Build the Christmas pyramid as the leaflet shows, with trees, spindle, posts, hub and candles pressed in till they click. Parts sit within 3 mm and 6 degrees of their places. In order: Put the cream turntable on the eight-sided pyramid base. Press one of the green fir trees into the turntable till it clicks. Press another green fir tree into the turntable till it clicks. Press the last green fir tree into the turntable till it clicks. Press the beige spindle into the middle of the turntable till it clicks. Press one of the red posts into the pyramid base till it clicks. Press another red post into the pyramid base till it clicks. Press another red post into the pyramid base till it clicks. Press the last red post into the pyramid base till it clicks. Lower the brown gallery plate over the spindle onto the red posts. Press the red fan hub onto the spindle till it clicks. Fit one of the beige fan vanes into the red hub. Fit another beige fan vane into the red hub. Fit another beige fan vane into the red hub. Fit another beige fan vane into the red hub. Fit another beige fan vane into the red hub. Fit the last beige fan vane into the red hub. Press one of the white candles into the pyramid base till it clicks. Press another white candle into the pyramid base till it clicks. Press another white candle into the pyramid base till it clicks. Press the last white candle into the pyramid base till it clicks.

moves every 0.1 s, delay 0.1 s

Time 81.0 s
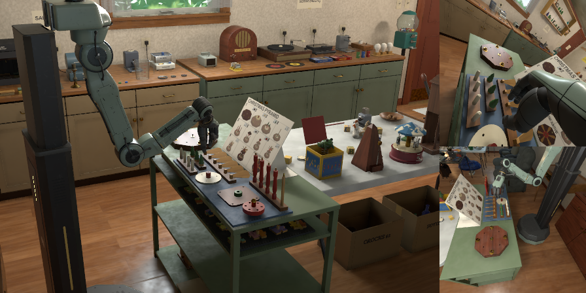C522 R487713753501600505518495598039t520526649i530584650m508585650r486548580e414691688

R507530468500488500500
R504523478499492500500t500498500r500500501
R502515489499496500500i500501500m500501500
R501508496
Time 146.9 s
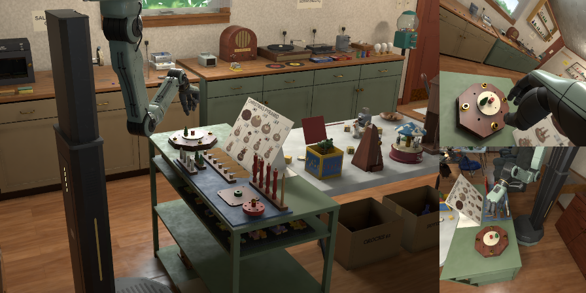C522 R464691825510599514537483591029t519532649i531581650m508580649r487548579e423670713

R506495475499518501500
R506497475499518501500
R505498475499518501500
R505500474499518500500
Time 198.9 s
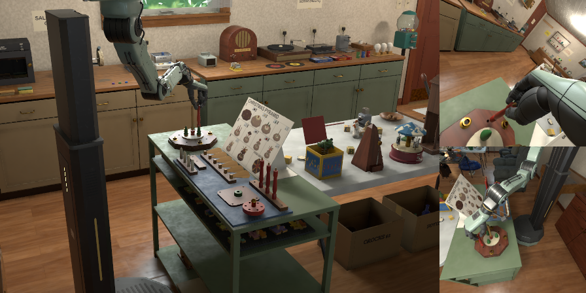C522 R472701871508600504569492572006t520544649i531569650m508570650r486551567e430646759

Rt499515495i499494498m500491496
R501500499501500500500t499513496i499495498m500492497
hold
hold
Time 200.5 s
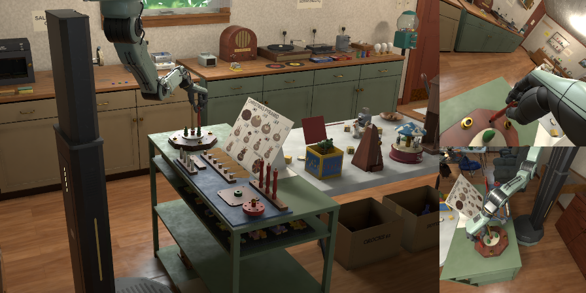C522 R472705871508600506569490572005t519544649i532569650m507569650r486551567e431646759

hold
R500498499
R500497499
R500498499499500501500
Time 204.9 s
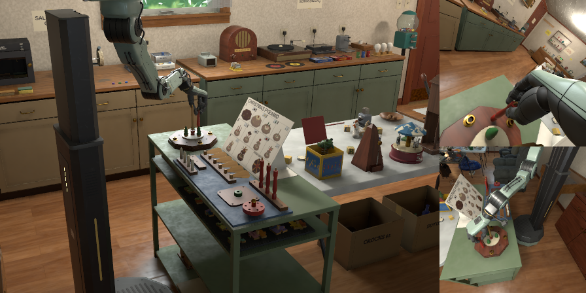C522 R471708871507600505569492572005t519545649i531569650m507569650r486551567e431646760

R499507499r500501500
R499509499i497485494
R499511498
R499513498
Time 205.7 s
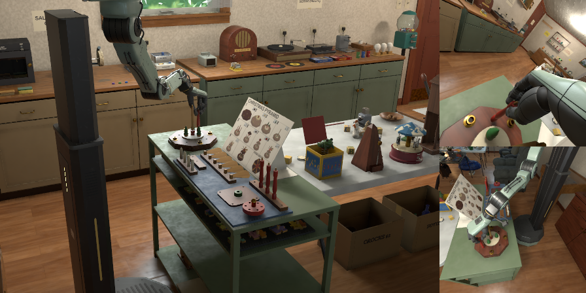C522 R471709871508599506569490572004t519545648i531569649m508569650r486552568e431646760

R501501501499500501500
R501502501500500500500
R500502500
hold
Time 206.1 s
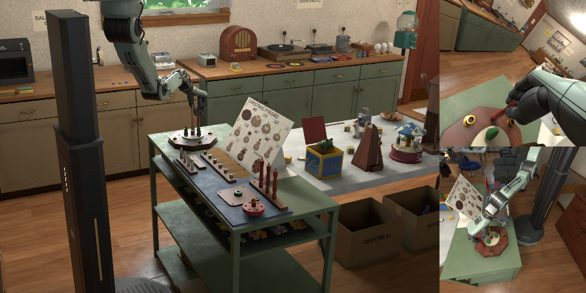C522 R471709871508600505569491572005t519545648i531569649m508569650r486552568e430646759

hold
R500502500499500501500t502516495i499493498m500492497
R500502499t500501500i500501500m500499500
Rt500499500m500501500
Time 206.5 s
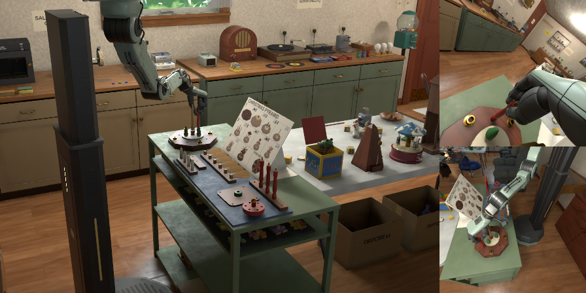C522 R471709871507600505569491572005t519545648i531569650m508569650r486552568e431646760

hold
Rt500500499i499500500m500501500
Rt500499500i500501500
Rt500495500i500504500m500504500r500500501
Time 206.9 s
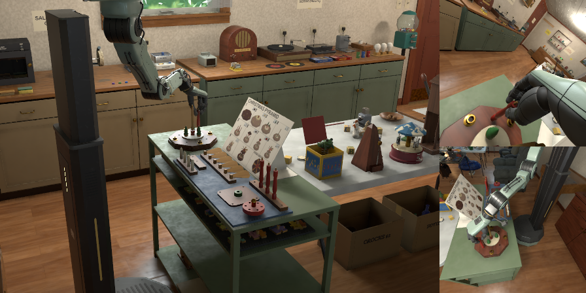C522 R471709871507600505569492572009t519543649i531571650m508571650r486552568e431646760

Rt500490500i500509499m500509499r500498505
Ri499511500m501510499r500499506
Rt500495500i499506500m501505500r500499506
Ri500500501m501500500r500499506
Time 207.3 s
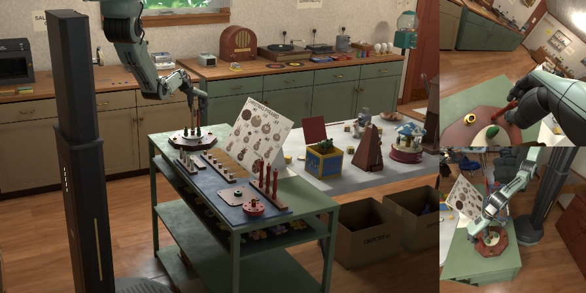C522 R471709871507600505569492572022t519536649i531578649m508577650r486551571e431646760

Ri500497500m500498500r500498505
R500496500r500498504
R500491500
R500483500t500498500i500502500m500502500
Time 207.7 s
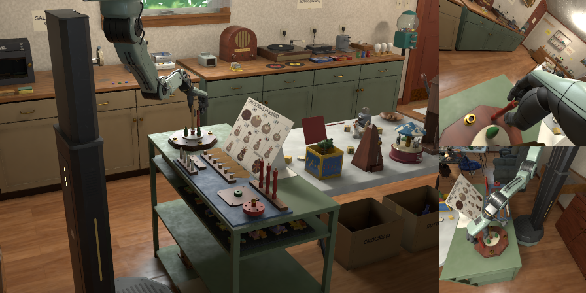C522 R471709871507600505569492572027t519533649i531580650m508580650r487549578e431646759

R501474500i500502500
R504471494
R510474483
R517480472
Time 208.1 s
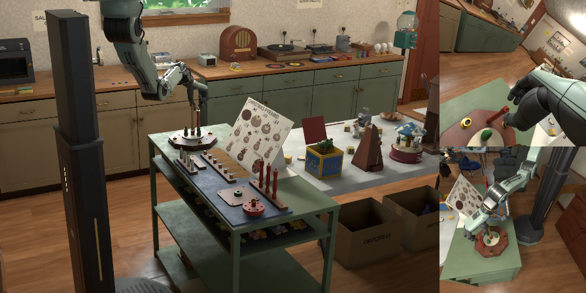C522 R472699870507600505569491572030t519532649i531581650m508581650r487548579e431647758

R522484463
R526488456
R527491455
R527494455499499501500
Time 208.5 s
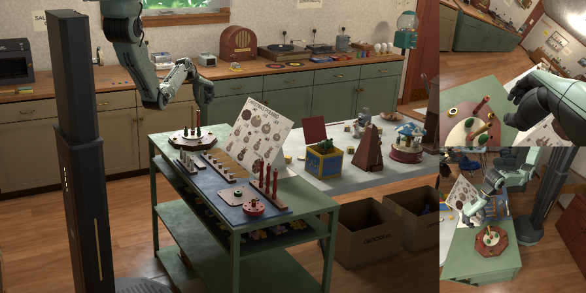C522 R481691855507600505569491572031t519531649i531581650m508581650r487548579e433655747

R526496454
R527497453
R527498453
R526500453
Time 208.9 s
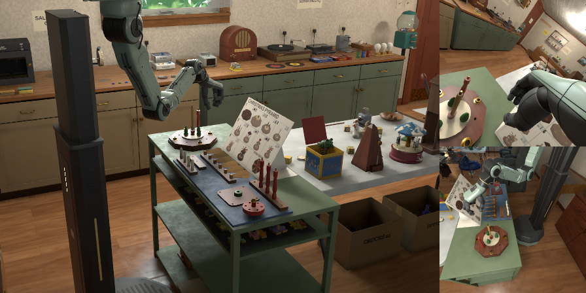C522 R493688835506600505568492573031t519531649i531581650m508581650r487548579e436661734

R524502453499499501500
R523503453
R523504452
R521505451
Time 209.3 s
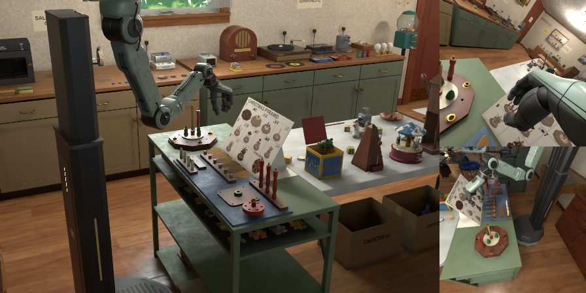C522 R504689815505600505567493573031t519531649i531581650m508581650r487548579e437666722

R518507451
R516507451500500501500
R516507451
R516507450499501500500
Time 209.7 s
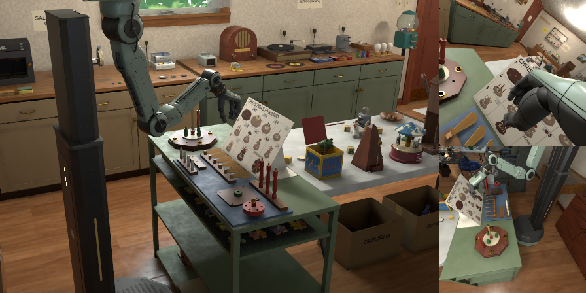C522 R513691793505600505567493574031t519531649i531581650m508581650r487548579e435669711

R516507450
R517506451
R517505451
R518504451500501500500
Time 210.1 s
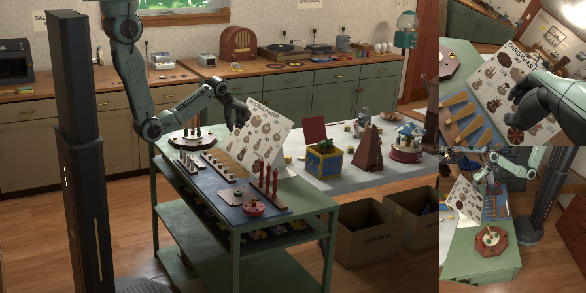C522 R521694771505600505568493573031t519531649i531581650m508581650r487548579e432671702

R518504451
R519504451
R520504451
R521503451
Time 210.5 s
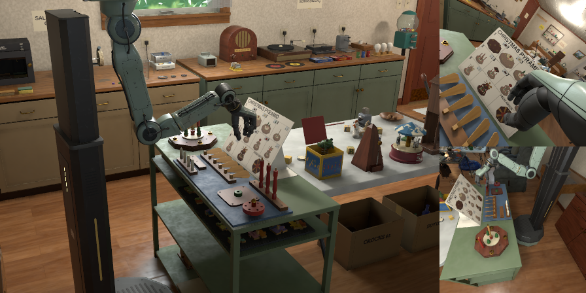C522 R529696750505600506568492573031t519531649i531581650m508581650r487548579e432671697

R521502452499501500500
R520503452
R521502452
R519502456
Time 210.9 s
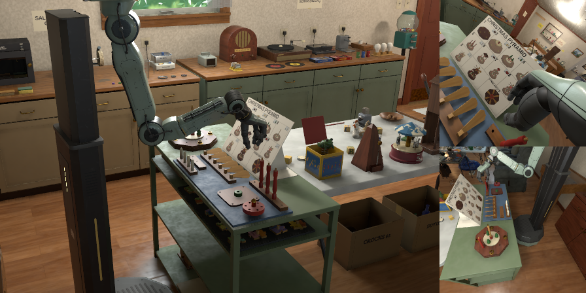C522 R538697728505600506569492572031t519531649i531581650m508581650r487548579e437670694

R516502464
R512503475
R507504487
R502504495
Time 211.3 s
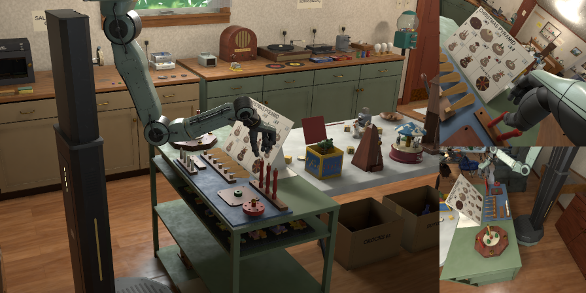C522 R546698712505600506569493572031t519531649i531581650m508581650r487548579e444669690

R500502499
hold
hold
hold
hold
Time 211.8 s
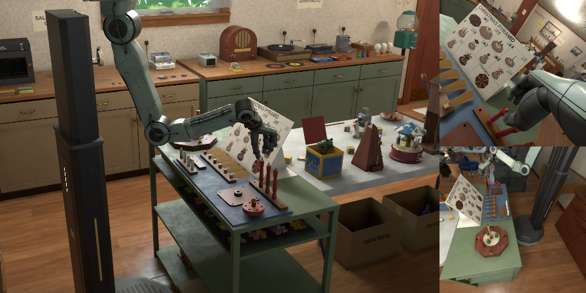C522 R546699711505600505569493572031t519531649i531581650m508581650r487548579e444669690

R500504501
R501510501
R501515501
R500517501t500502500i500499500m500498500
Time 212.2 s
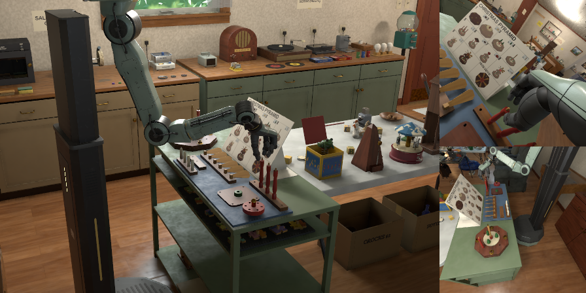C522 R547702711505600505569493572031t519531649i531581650m508581650r487548579e444669690

R499515500t500506500i500496500m500495500
R499512500
Rt500505500i500495500m500495500
R500502500t500504500i500495500m500495500
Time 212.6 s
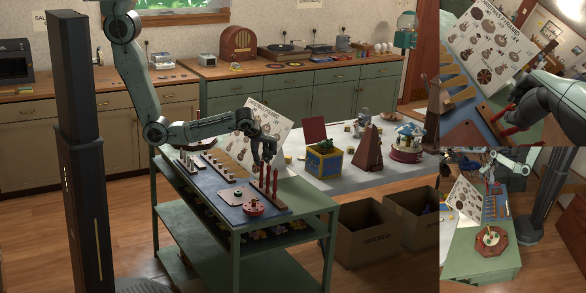C522 R547708711505600505569493572022t519536649i531578650m508577650r487548579e442669690

Rt500504500i500495500m500495500
Rt500504500i500495500m500495500
Rt500504500i500495500m500495500
Rt500504500i500495500m500495500
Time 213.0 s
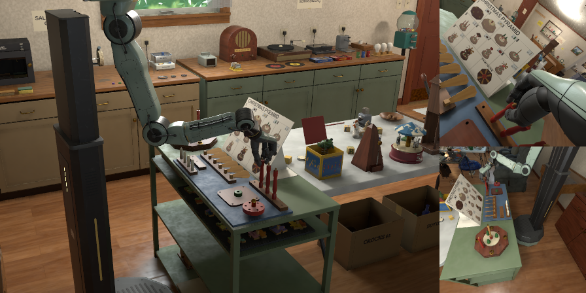C522 R547709711505600505569493572012t519541649i531572650m508571650r487548579e442669690

Rt500499500i500495500m500500499
Rt500505498i500499499m500498498
Rt501512496i499497498m499495497r500500498
R500499500t502518494i499495497m499492497r500500496
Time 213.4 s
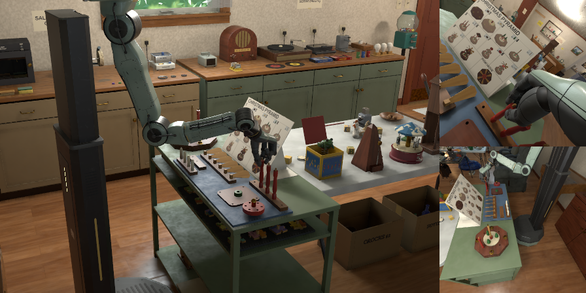C522 R547709711505600505569493572009t519541649i531569650m509570649r487548579e442669690

R500493500t501513496i499495498m499493498
R500487500r500500496
R500485500t501512496r500500497
R500486500t501513496m500493497r500500497
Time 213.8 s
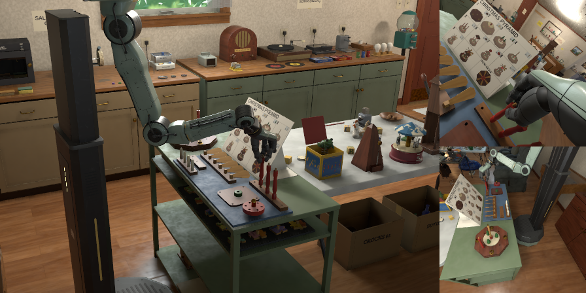C522 R547705711505600505569493572007t520543648i531569649m508569650r487548574e443669690

R500492500i499495499r500501497
Rr500501497
R500500500t501514496r500501497
Ri498494498m500492497r500501497
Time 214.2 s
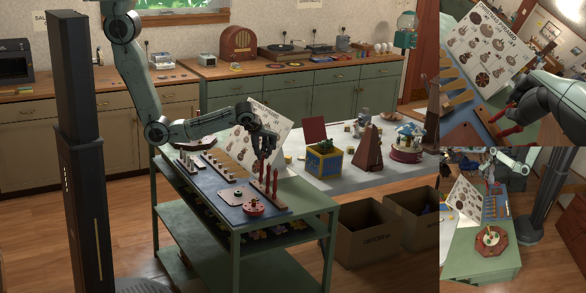C522 R547702711505600505569493572007t520543648i531569650m508570650r487549571e444669690

R500499501r500501498
R498498505t501515495r500502498
R495497511m499491496
R489496523i499493497
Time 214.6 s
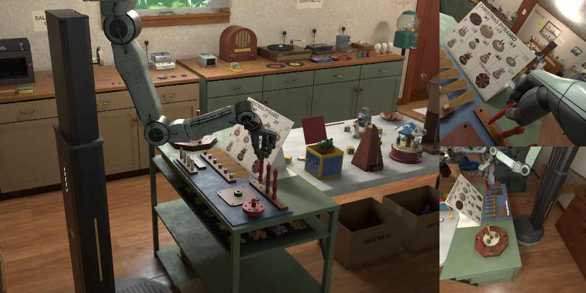C522 R546701713505600505569493572007t520543648i530569650m508570650r486551568e444669690

R484494534t501516495
R480493543
R478493547
R478493548500500500500
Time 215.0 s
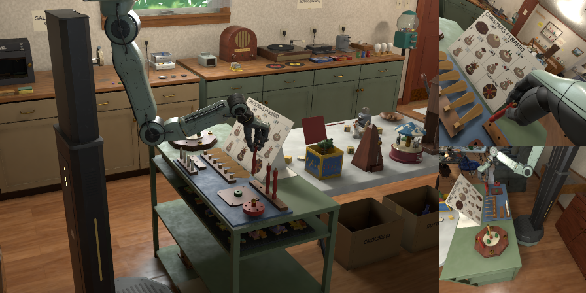C522 R540699726505600505569493572006t520543648i531569649m508569650r486552567e438670693

R478493548
R478493548
R478493548
R478493549
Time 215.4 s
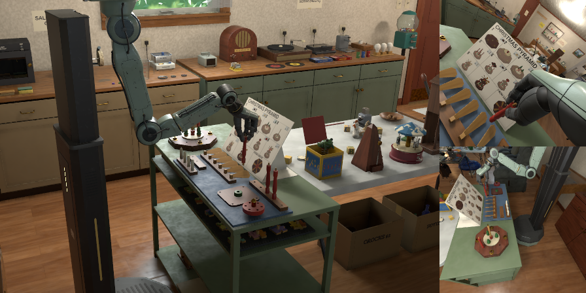C522 R528696750505600504569494572006t520543648i531569649m508569650r486552567e432671697

R478493549
R479495549500499499500
R479496549
R479500549
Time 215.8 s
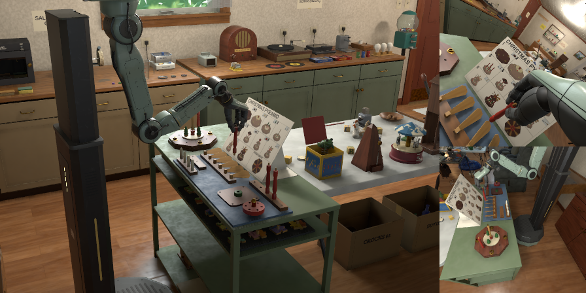C522 R519693771506600503569494572006t520543648i531569649m508569650r486552567e431671701

R479504549501499499500
R479507548
R480508548t500516495
R479508548501500500500
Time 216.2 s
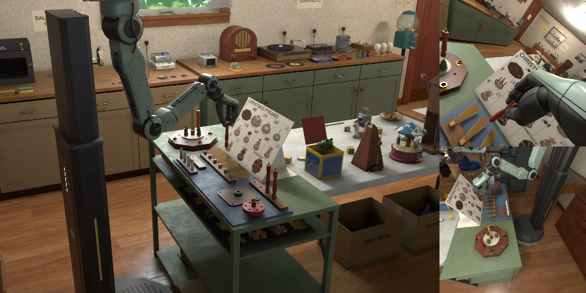C522 R509695792507600503568493573006t520543648i531569649m508569650r486552567e431670707

R479507549
R478506549
R478505548501500499500
R478505547
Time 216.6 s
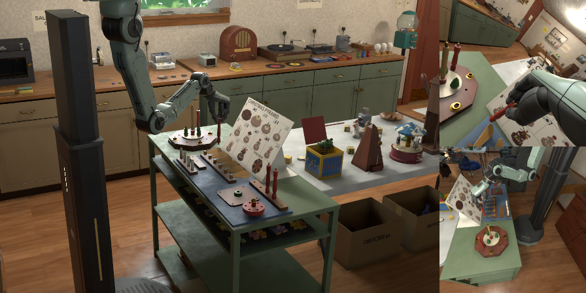C522 R500698811507600504568493573006t519543649i531568649m508569650r486552567e432668717

R478505548
R478504548
R479504546
R483503539501501500500
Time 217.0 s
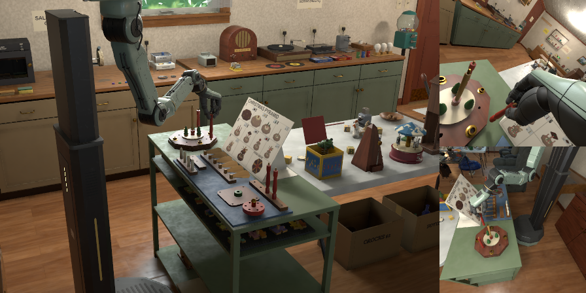C522 R489700835508600504568492572006t519543649i531568649m508569650r486552567e433664729

R487503529
R493504516
R497505506
R500504501
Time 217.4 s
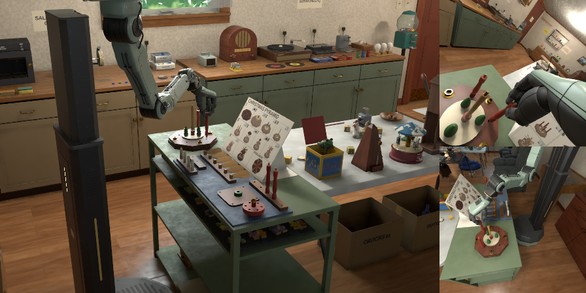C522 R484702846508600504569492572006t519543649i531568649m508569650r486552567e432660738

hold
hold
hold
R500500499
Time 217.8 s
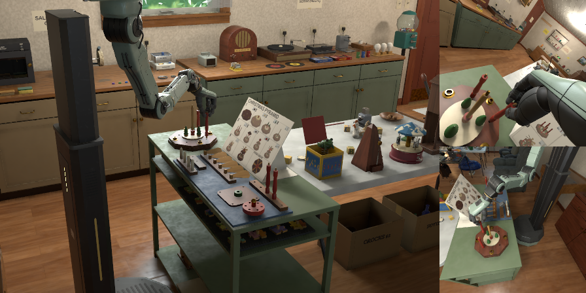C522 R484703846508600504569491572006t519543649i531568649m508569650r486552567e432660739

hold
hold
R500500500
hold
R499501500499500499500t499516494m500491495
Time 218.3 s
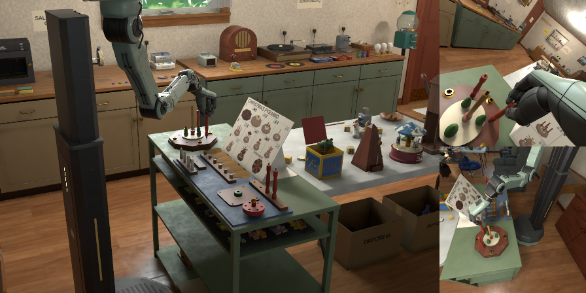C522 R484703846508600505569491572006t519543649i531568649m508569650r486552567e432660738

R499503500
R500504500
R500505499
R500506499
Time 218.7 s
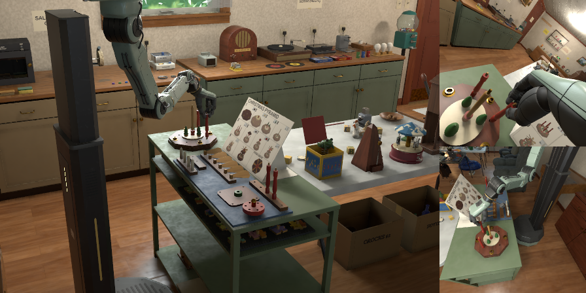C522 R484704846509600504569491572006t519543648i531568649m508570649r486552567e432660739

R500507499
R500509499
R500511500
R500501500
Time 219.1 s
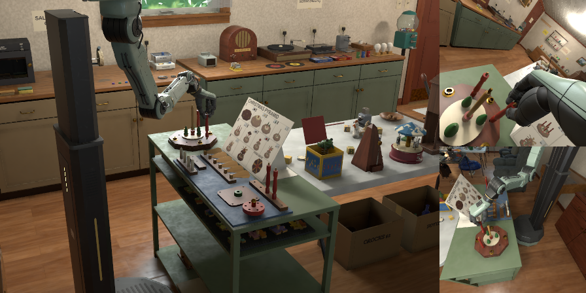C522 R484705846509599505569490572006t519544648i531568649m508570649r486552567e432660738

hold
hold
hold
R500499499
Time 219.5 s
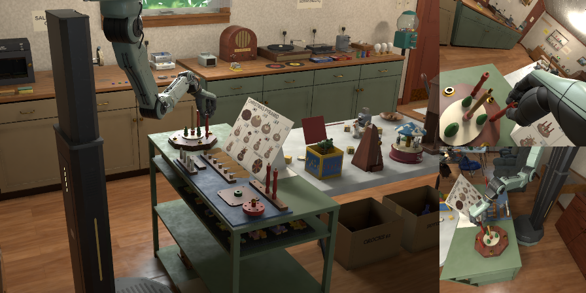C522 R484705846509600504569492572006t518544648i531568649m508570649r486552567e432660738

hold
R500498500
R500496500t501516495
R500496500
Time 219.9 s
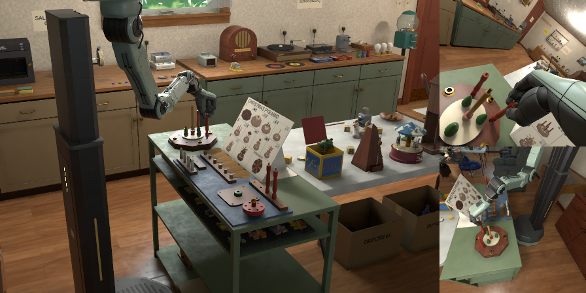C522 R484705846509600504569491572006t518544648i531568649m508570649r486552567e432660738

hold
R500499499
hold
hold
hold
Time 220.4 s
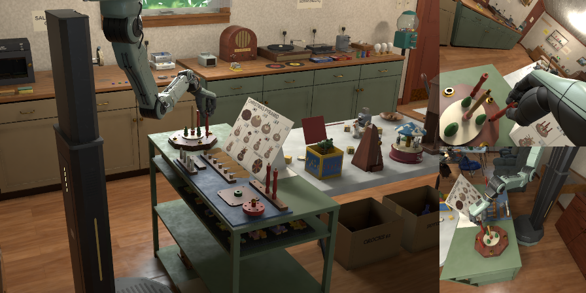C522 R484704846509600504569491572006t518543648i531568649m508570649r486552567e432660738

R500501500
R500503501500500501500
R500503501500500502500
hold
R500501500t502516495
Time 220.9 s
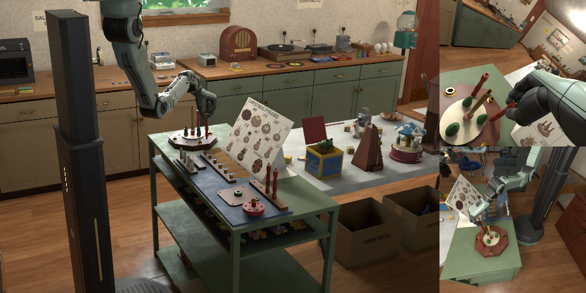C522 R484705846507600504569493572006t518543648i531568649m508570649r486552567e432660739

R500503499
R500505499
R500506500
R500506500
